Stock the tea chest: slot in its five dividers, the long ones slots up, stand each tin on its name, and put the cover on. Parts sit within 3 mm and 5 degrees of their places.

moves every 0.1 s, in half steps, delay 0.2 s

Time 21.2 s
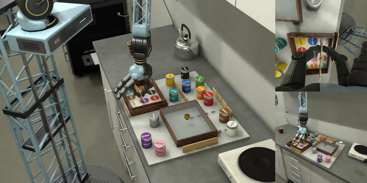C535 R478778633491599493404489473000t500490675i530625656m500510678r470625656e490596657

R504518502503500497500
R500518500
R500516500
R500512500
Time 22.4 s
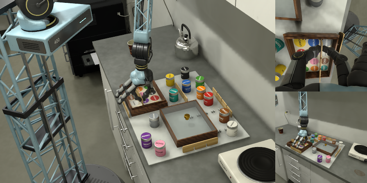C535 R479786633491600497404491473000t500490675i530626655m500510678r470626655e491604658

R503524499
R499518497
R500510500
R500504500
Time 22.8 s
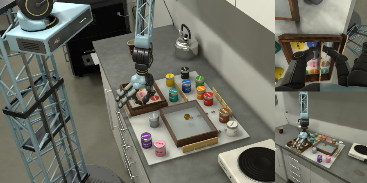C535 R479792633491600499404491472000t500490675i530626655m500510678r470626655e493610657

hold
hold
R500502500t500511495m500479490
Rt500501500m500499500
Rt500499500m500501500
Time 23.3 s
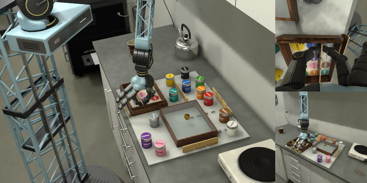C535 R479793633491600499404491472000t500490675i530626655m500510678r470626655e493612658

hold
Rt500499499m500500499
hold
R500488500t500495499m500504499
R501474498t500489500i500499501m500508499r500499501
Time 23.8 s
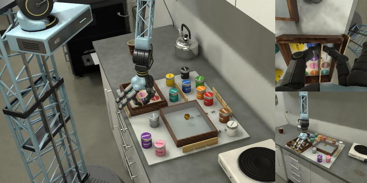C535 R479794633491600499404491472002t500488675i530626655m500513678r470626655e493612658

R503456499t500489501m500509500
R509446499t500493501m500505501
R529448497
R548458495
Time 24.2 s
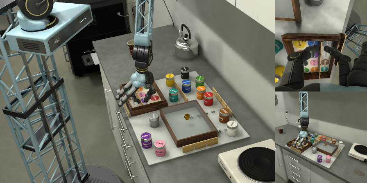C535 R480787633491600499404491472018t500479675i530625656m500520677r470625656e493607657

R559468495i500500501r500500501
R561482496
R560492497500502500500
R558496497
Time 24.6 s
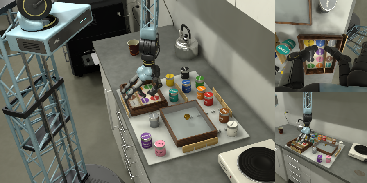C535 R490779632491600499404491472020t500477676i530625656m500521678r470625656e496595640

R565498495
R575498493
R586498493502502501500
R596500494
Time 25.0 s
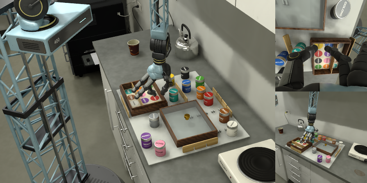C535 R504778631491600498404491473020t500477676i530625657m500521678r470625657e501595615

R603502494500502500500
R607500494
R609500495
R610500493
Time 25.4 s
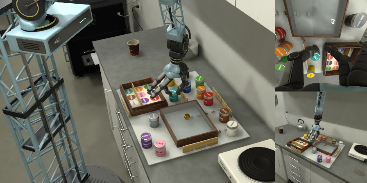C535 R525778629490599498404490474020t500477676i530625657m500521678r470625657e503603593

R610502493501502498500
R610502493
R607502494
R608500492498502499500
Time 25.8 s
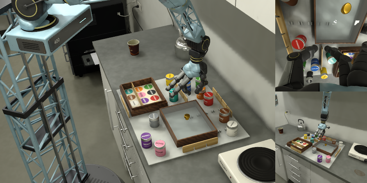C535 R548778627490599498404490475020t500477676i530625657m500521678r470625657e504614584

R608502492
R600506495
R587512496
R566518498
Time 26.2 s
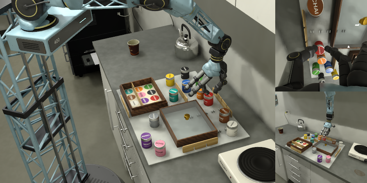C535 R572778625489599498404488476020t500477676i530625657m500521678r470625657e506628585

R546524498
R524522499
R509516499
hold
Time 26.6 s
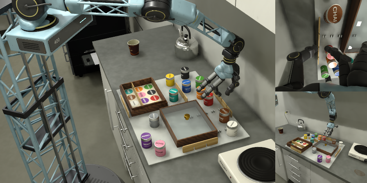C535 R584782624489599498404489476020t500477676i530625657m500521678r470625657e506643591

hold
hold
hold
hold
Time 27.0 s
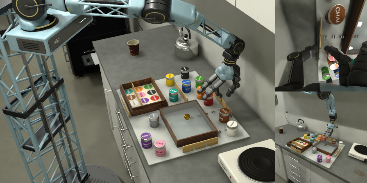C535 R585783624490599498404489476020t500477676i530625657m500521678r470625657e506645592

hold
R500500500
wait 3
R497522501500502500500t500503500m500496500
R496544500t500504500m500495500
R495554502500502500500t500505500m500495500
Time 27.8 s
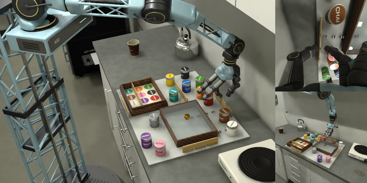C535 R585783624490599498403490476020t500477676i530625657m500521678r470625657e506645592

R500546500t500504500m500495500
R498534499t500504500m500495500
R499520497t500504500m500495500
R501510498t500504500m500494500
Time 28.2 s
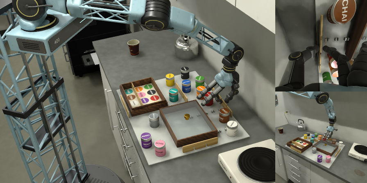C535 R584794625490599498403489477009t500482676i530625657m500515678r470625657e505655595

Rt500504500m500494500
Rt500504500
Rt500504498i500499501m500492496r500499501
Rt500513494i500495504m500478488r500495504
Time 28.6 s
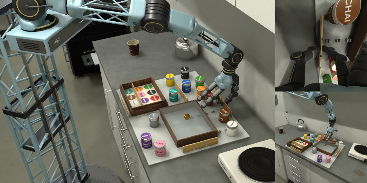C535 R584796624490599498403490477001t500486676i530625657m500510679r470625657e504658596

Rt500521489i500493506m500466479r500493506
Rt500523487i500493506m500465477r500493506
R500498500t500523488i500492506m500464478r500492506
R500488500i500492506r500492506
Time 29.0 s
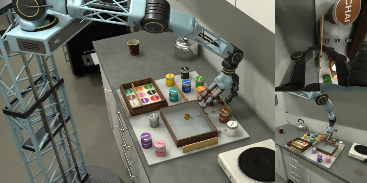C535 R584796624490599498403490477000t500487675i530620661m500508678r470620661e504657596

R500474500i500492506r500492506
R500456500i500492505r500492505
R497440501i500492505r500492505
R483428504
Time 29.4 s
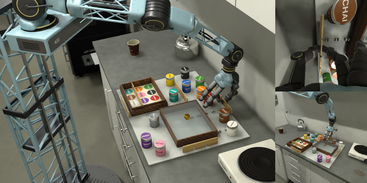C535 R584794625490599498403490477000t500488675i530612667m500508677r470612667e505655595

R464424508i500494503r500494503e507406468
R435442520499498502500e502406470
R410468527i500495502r500495502
R397488532i500495502r500495502
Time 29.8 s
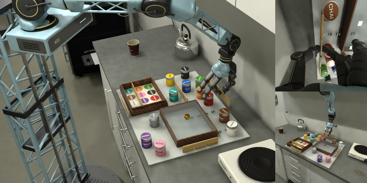C535 R579778626491600497403491477000t500488675i530602673m500508677r470602673e506637590

R395496531499500502500i500495502r500495502
R395498531
R395498531499498502500
R395500531
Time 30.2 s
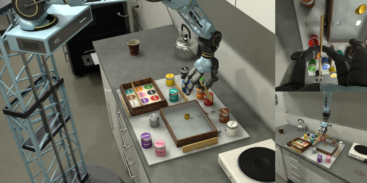C535 R558775633491600497403491477000t500488675i530596675m500508677r470596675e506620588

R395500531497498503500
R396500534
R397498532
R396498529499498502500
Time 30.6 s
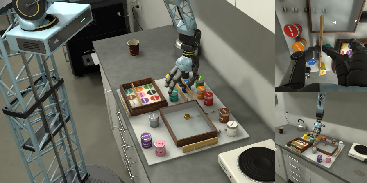C535 R535775640491599495404490476000t500488675i530595676m500508677r470596676e505609596

R396498529
R395500531497498501500
R397500532
R405500529
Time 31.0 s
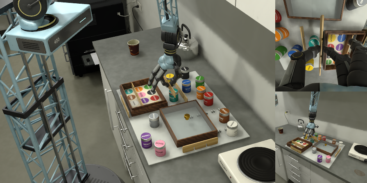C535 R513775647491599495404490475000t500488675i530595676m500508677r470595676e503600610

R414502524
R431506518
R451510514497498501500
R470510509
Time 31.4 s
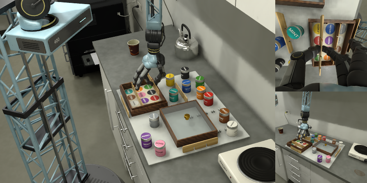C535 R494776653491599494404490474000t500488675i530595676m500508677r470595676e498594632

R485510504
hold
hold
hold
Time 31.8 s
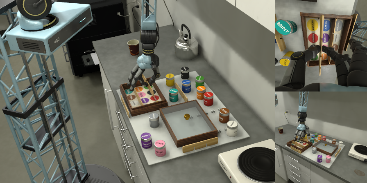C535 R488778655491599493404489474000t500488675i530595676m500508677r470595676e495595644

hold
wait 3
R499514497501500503500
R500526496500500504500
R502528494
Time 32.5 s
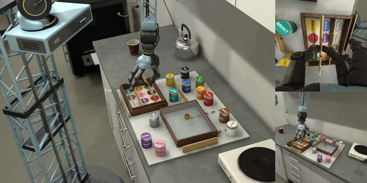C535 R488778655490599493404489474000t500488675i530595676m500508677r470595676e495595643

R501520498
R497514501
R497512501
R499510502
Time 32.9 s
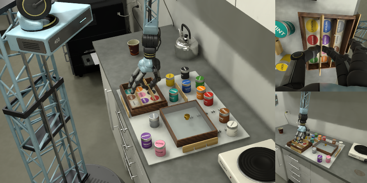C535 R488783654488599493404487474000t500488675i530595676m500508677r470595676e498601640

R499506502502500501500
R499506502
R500510500504500500500
R501516498506500501500
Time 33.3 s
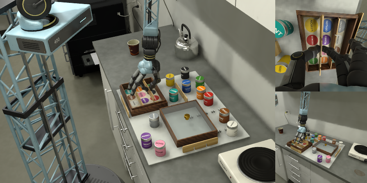C535 R488786654488599493404487474000t500488675i530595676m500508677r470595676e498603640

R501520498
R501524498504500502500
R501526498
R501524498
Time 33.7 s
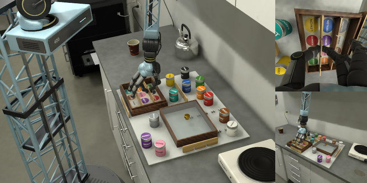C535 R488789654488599496405487473000t500488675i530595676m500508677r470595676e499606639

R500518500
R500510500
hold
hold
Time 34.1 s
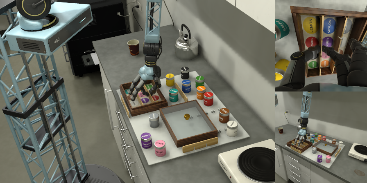C535 R488793654487599497405487473000t500488675i530595676m500508677r470595676e500611638

hold
R500502500t500512495m500481491
Rt500501500m500499500
Rt500499500m500501500
hold
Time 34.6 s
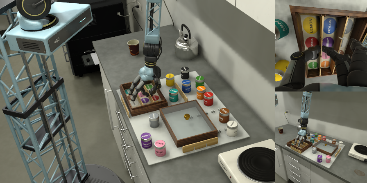C535 R488794654487599497405487473000t500488675i530595676m500508678r470595676e500612639

Rt500499499
Rm500500499
R498490499t500495500i500502499m500504499r500502499
R498478499t500489500i500514492m500511499r500514492
R503460499t500489501i500517491m500511500r500517491
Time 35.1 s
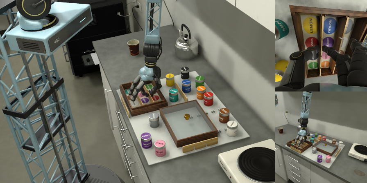C535 R488794654487599497405487473002t500485675i530595676m500511678r470595676e500612639

R510446498t500494501i500516490m500507501r500516490
R527440492t500499501i500514490m500502501r500514491
R549444486i500512491r500512491
R573460481r500509493
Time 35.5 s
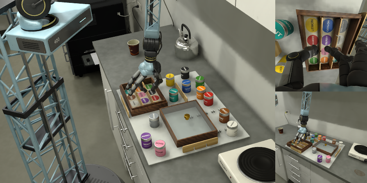C535 R489785654488599497405487473022t500476675i530612666m500521678r470613666e500604636

R588478477501500498500i500506496r500504496
R595492476r500504496
R595500478r500505496
R595502478501500498500r500503497
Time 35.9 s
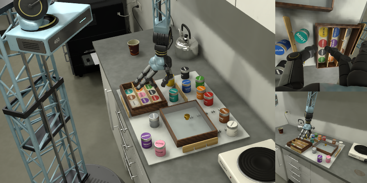C535 R506777649488599497405488473021t500477676i530624657m500521678r470621660e503600615

R595502478i500502498r500504497
R587506479i500502498r500501499
R576512480501500498500
R558518486
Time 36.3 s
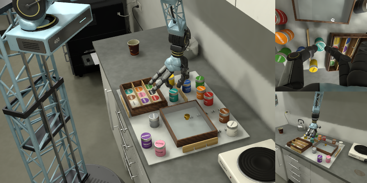C535 R526778644489599497405488473021t500477676i530623658m500521678r470625657e505607600

R539522491r500502498
R521520496i500503497
R508514497
R501506498
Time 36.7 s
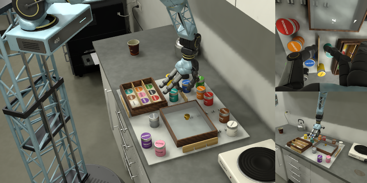C535 R537781641489599497405488472021t500477676i530623659m500521678r470622659e506616594

hold
hold
R500500500501500498500
hold
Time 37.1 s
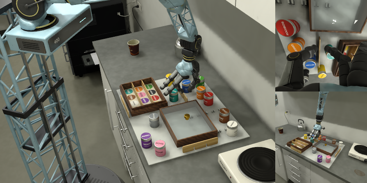C535 R538783641489599497405489472021t500477676i530622659m500521678r470622659e506618594

hold
hold
R499506502
R497514501
R497526501
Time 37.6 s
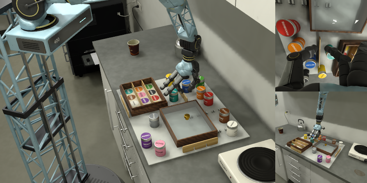C535 R538783641490599497404490472021t500477676i530622659m500521678r470622659e506617594

R498534499498500499500
R498542499
R500542500
R500534500
